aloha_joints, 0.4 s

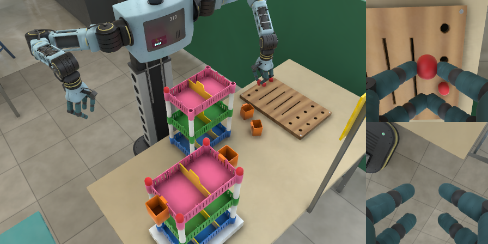R joints 92 125 -78 135 99 -100 68, 233 -447 326, 0 0 -100, 55 -84 0, 23, tips 19 -20 131, 19 20 131, -19 20 131, -19 -20 131. L joints 80 98 -111 119 75 -62 28, 309 430 107, 1 1 -100, -100 -7 -1, 15, tips 19 16 130, 19 -16 131, -19 -5 126, -19 5 126. Torso joints 738. Base. Camera 1152 -543 1144, -59 34 -74, 54 84 -5
[1.391, 1.714, -1.942, 2.072, 1.301, -1.080, 0.489, 0.14, 0.019, 0.016, 0.130, 0.019, -0.016, 0.131, -0.019, -0.005, 0.126, -0.019, 0.005, 0.126, 1.603, 2.183, -1.354, 2.359, 1.736, -1.754, 1.178, 0.21, 0.019, -0.020, 0.131, 0.019, 0.020, 0.131, -0.019, 0.020, 0.131, -0.019, -0.020, 0.131, 0.738, 0.000, 0.000, 0.000]

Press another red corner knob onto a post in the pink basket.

[1.480, 1.363, -1.781, 1.954, 1.441, -1.303, 0.593, 0.01, 0.019, -0.008, 0.118, 0.019, 0.022, 0.107, -0.019, 0.018, 0.111, -0.019, -0.018, 0.111, 1.604, 2.184, -1.354, 2.359, 1.736, -1.753, 1.177, 0.21, 0.019, -0.020, 0.131, 0.019, 0.020, 0.131, -0.019, 0.020, 0.131, -0.019, -0.020, 0.131, 0.738, 0.000, 0.000, 0.000]
